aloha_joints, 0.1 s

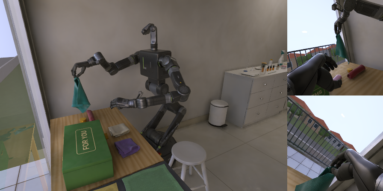R joints 75 0 -46 67 -2 -79 48, 711 -35 1113, 47 -11 -88, 86 -14 48, 0, tips 16 43 122, 24 56 126, 4 55 125, -13 50 122, -27 52 109. L joints 27 54 -37 93 135 -29 -54, 513 198 901, 21 -71 -67, -73 34 -59, 40, tips 15 -19 125, 21 -74 126, 4 -74 126, -13 -75 121, -28 -77 110. Torso joints 297. Base. Camera 1001 1274 1419, -53 -77 -35, -82 57 -1
[0.476, 0.949, -0.654, 1.619, 2.355, -0.498, -0.945, 0.42, 0.015, -0.019, 0.125, 0.021, -0.074, 0.126, 0.004, -0.074, 0.126, -0.013, -0.075, 0.121, -0.028, -0.077, 0.110, 1.312, 0.001, -0.799, 1.170, -0.028, -1.384, 0.841, 0.00, 0.016, 0.043, 0.122, 0.024, 0.056, 0.126, 0.004, 0.055, 0.125, -0.013, 0.050, 0.122, -0.027, 0.052, 0.109, 0.297, 0.000, 0.000, 0.000]

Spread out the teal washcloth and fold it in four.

[0.412, 0.927, -0.610, 1.644, 2.397, -0.440, -0.936, 0.41, 0.015, -0.019, 0.125, 0.021, -0.074, 0.126, 0.004, -0.074, 0.125, -0.013, -0.074, 0.121, -0.028, -0.077, 0.110, 1.302, 0.009, -0.786, 1.217, 0.021, -1.387, 0.795, 0.00, 0.019, 0.068, 0.110, 0.019, 0.039, 0.119, 0.005, 0.048, 0.121, -0.013, 0.051, 0.122, -0.027, 0.052, 0.109, 0.297, 0.000, 0.000, 0.000]
